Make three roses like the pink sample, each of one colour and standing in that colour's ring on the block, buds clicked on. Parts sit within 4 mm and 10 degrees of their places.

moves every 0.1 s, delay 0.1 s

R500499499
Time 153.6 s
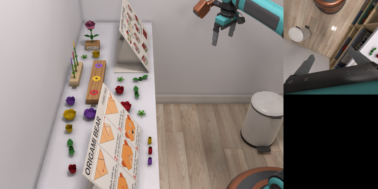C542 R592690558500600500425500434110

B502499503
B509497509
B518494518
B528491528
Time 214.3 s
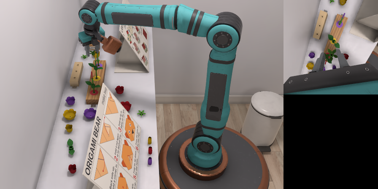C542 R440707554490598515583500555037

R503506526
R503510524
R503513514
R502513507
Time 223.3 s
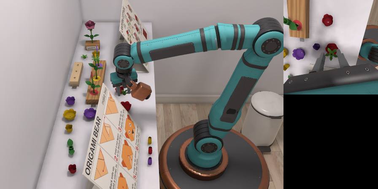C542 R475732515495599514594500534038

R441456526500499500500
R445459525
R449466518
R453473512
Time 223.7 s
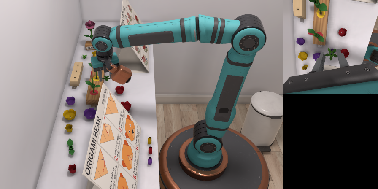C542 R456718523496599513594499535038

R458484506501501501500
R464492504502501501500
R474498504503501501500
R482500504502501501500
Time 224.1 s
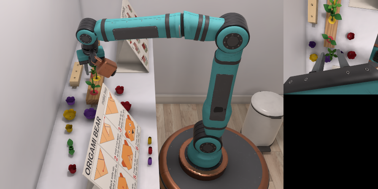C542 R442713525495599515594499534038

R491501503
hold
hold
hold
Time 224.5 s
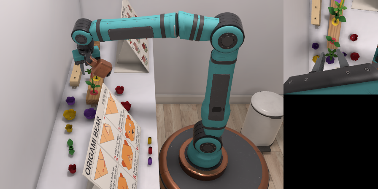C542 R438713526495599516594500533038

R501499500
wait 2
R502499511
R503501521501500501500
R504506526
R503510523
R502513514
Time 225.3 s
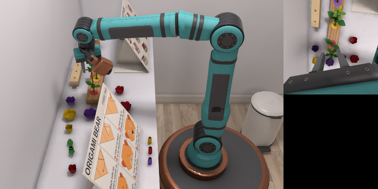C542 R438714532494598516594500533038

R501514507
R501514501
R501515499
R501515498
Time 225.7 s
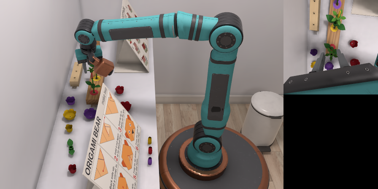C542 R439719535494598517594500533038

R501517498
R501517498
R501515499
R501510499
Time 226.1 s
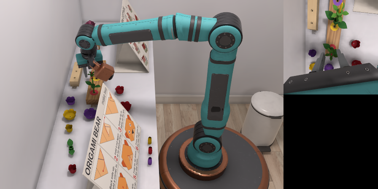C542 R439724535494598517594500533038

hold
hold
hold
hold
R501499500500500500516
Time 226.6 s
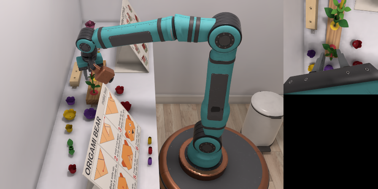C542 R439727534494598517594500533038

hold
hold
hold
R501492500
R501482500
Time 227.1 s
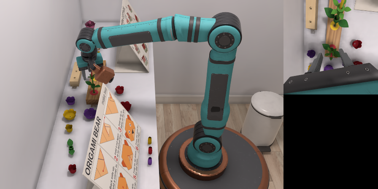C542 R439727535494598517594500533054

R501471499
R501466499
R504472493499497500505
R508486484499494500500
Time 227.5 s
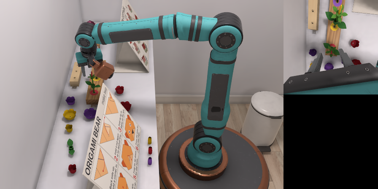C542 R439720534494598517594500533054

R519501475499490500511
R534514469500488500500
R548526469500489500500
R556538472500492500500
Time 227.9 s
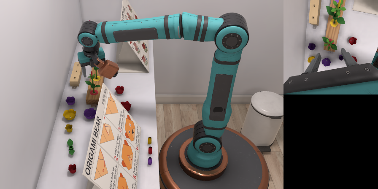C542 R444718528493599515591500542065

R559546475
R559549477
R556546478
R549540480500500500500
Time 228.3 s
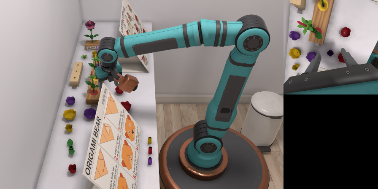C542 R462732519491598515588500548065

R539532484
R528524488500499500500
R518516492
R510508496
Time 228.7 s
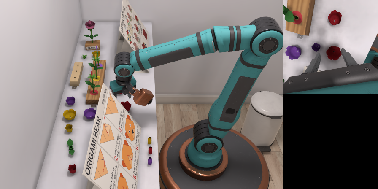C542 R476745513491598516588500548065

hold
hold
hold
hold
hold
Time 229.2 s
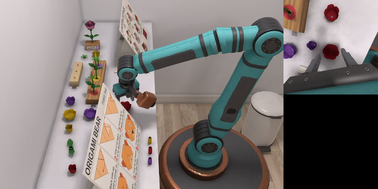C542 R479747512491598515587500549065

hold
R500508499
R500517499
R500523499
R501522500
R501514500
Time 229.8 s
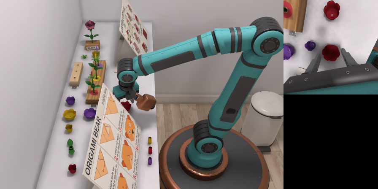C542 R479751512491598515587500549065

hold
hold
hold
R501499500500500500474
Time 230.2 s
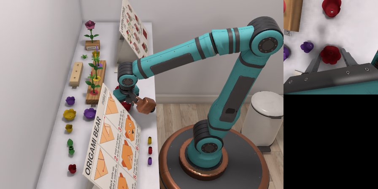C542 R479755512491598515587500549065

hold
hold
hold
hold
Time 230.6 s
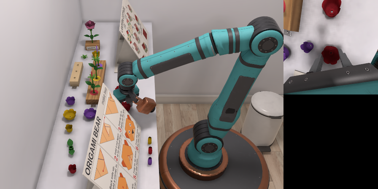C542 R479755512491598515587500549046

hold
hold
hold
hold
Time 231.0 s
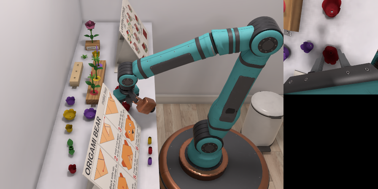C542 R479755512491598515587500549042

R500488500
R497476501
R487461504
R475451508
